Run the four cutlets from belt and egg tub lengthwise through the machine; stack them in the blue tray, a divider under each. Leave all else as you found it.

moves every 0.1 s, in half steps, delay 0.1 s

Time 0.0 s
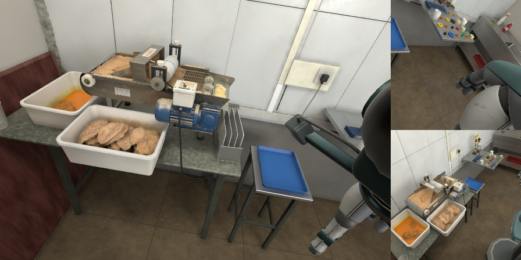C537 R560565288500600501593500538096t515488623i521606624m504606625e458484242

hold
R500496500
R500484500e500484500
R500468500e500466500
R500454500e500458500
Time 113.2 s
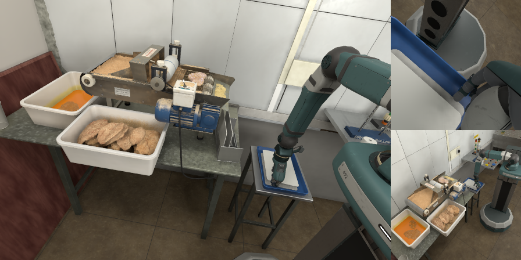C537 R618690422509587548488549414033t515514624i515581625m506543573e613543406

R501502502i500499500
R502496506
R500486506500504500500
R500474506502506499500
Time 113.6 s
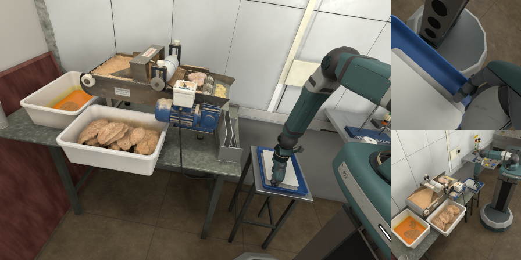C537 R619690423509587548487549414032t515514624i515580625m506544574e614544406

R499456509502508499500
R500442513504512499500
R499436515504516499500
R499436515504520499500
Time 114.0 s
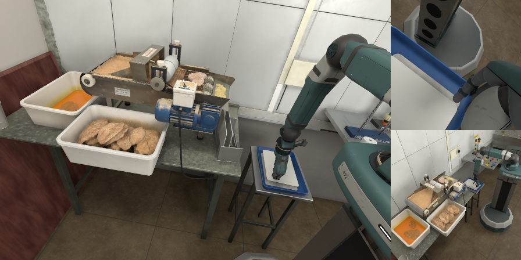C537 R619679425514586549481551416032t515515624i515580625m506544574e613535406

R498434513508530497500
R498434511509542497500
R497438510509556497500
R496442508512566498500
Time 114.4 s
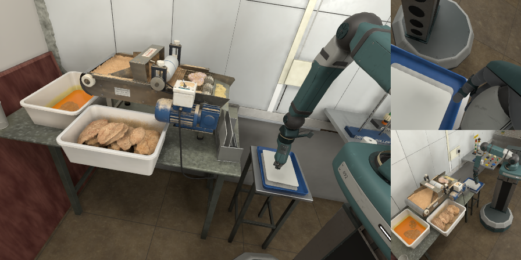C537 R619665428529583548462556427032t515515624i515580625m506544574e612521403

R498448507513570500500
R499452504513572500500
R500456506513572502500
R500458506512572504500
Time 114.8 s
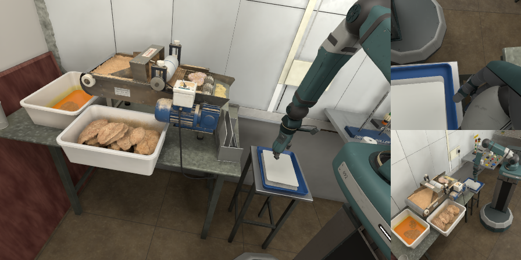C537 R619653429552579534431562462032t515515624i515580625m506544574e611511400

R500458506513572506500
R502458506513572508500
R504458505511572509500
R504456507510572511500
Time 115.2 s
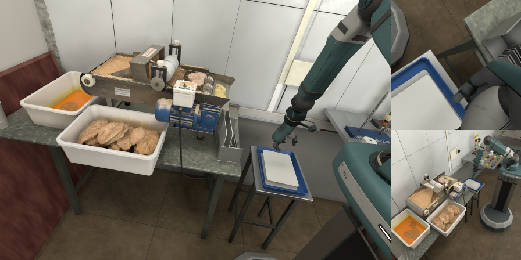C537 R620644429560579511420559509032t515515624i515580625m506544574e612502396

R504458507510570511500
R504460507513568513500
R504466505510560511500
R505472503508546510500
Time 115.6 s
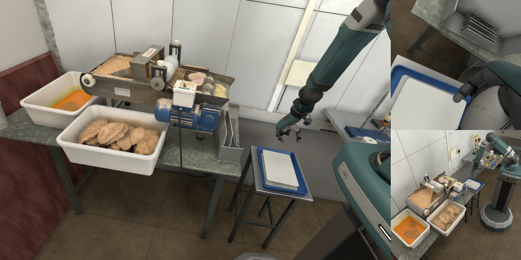C537 R620635430552585488432550554032t515515624i515580625m506544574e614495392

R503482501504532507500
R503488501504520505500
hold
hold
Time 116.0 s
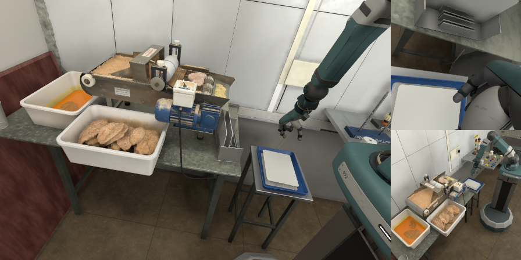C537 R621632430544588481443544569032t515515624i515580625m506544574e616491389

R500500500500500500500
hold
R500498500t500493500i500506500
R496488499t500482500i500518500
R489476499503498501500t500477500i500523499
R479452501506496500500
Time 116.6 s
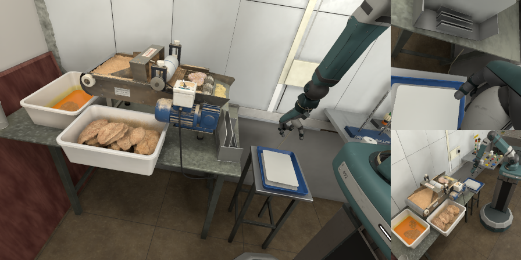C537 R620630430544588481443544569050t515503624i515592626m506544574e616490388

R469428502509494501500t501491499
R457406504511492501500
R448392507513492502500t500499500
R436390511514490504500
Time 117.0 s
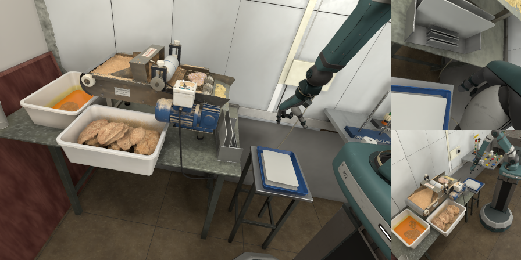C537 R613613431544589490439538569069t516490624i515604624m506544574e612479378

R425396517514488504500
R414406527514486504500
R406418534513486506500
R398434541513488508500
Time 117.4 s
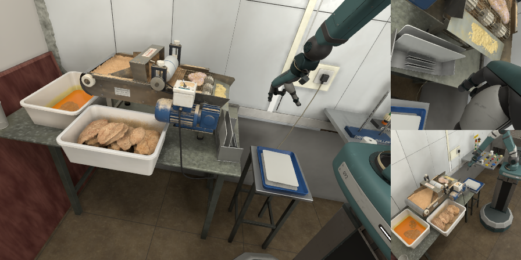C537 R596591436542591504431529567069t515490624i515604624m506544574e607468362

R389448546513488508500
R384460550514488510500
R382468550514488510500
R382472550512490511500
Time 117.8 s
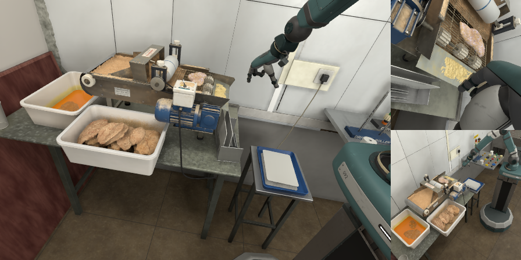C537 R572580447535592517424518563069t515490624i515604624m506544574e601467360

R386474551510492511500
R401478544510494509500
R419482536510494509500
R443488524
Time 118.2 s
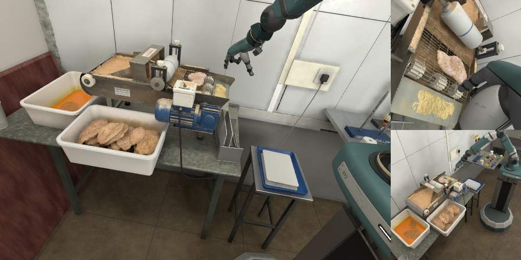C537 R550574458527593525419508559069t515490624i515604624m506544574e593472364

R465492514504498505500
R483496506
hold
hold
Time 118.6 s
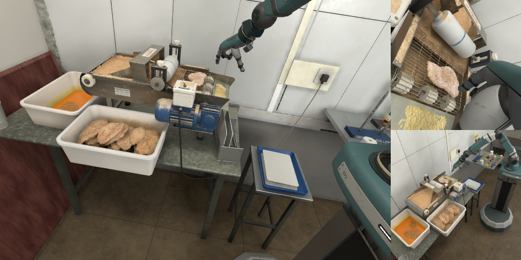C537 R543573460525593527419504558069t515490624i515604624m506544574e590474366

hold
Ri501500500m500500501
Rt500499500i502501500m499501512
R500500500i504502500m498511533
Rt500498499i505502500m498539546
Ri504501500m499559537
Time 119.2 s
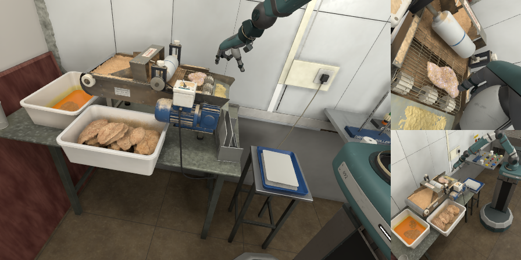C537 R543573460524593528419504558071t515489623i517605624m506544589e590474366

Rm500551517
Rt500499500i501500500m500524502
Rm500510499
hold
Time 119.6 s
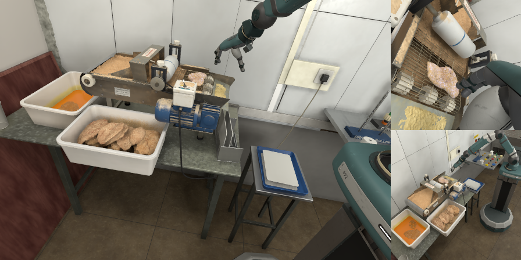C537 R543573460524593528419504558096t515488623i521606624m504602625e590474366

hold
R496504508498502501500t500502501i500499500m500499500
R491510518496504501500i501500500
R483520537492508503500i500501500
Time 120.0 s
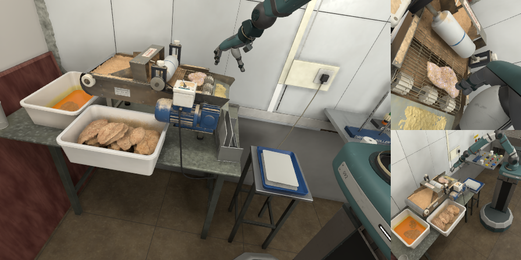C537 R543573461524593527419504558096t515488623i521603625m504606625e590474367

R474528555489512506500
R467538570485518507500
R461544583484522508500
R458546588484522508500
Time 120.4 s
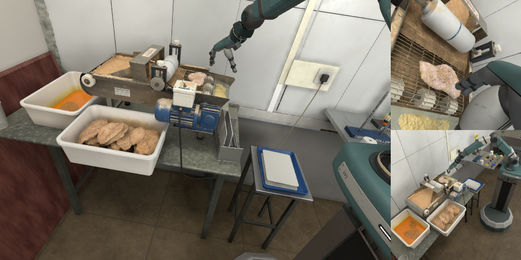C537 R538579472523596517425507565096t515490624i521604625m504605625e585485377

R457546586484522508500
R465546571487518506500
R474546553491514505500
R485544530495508504500
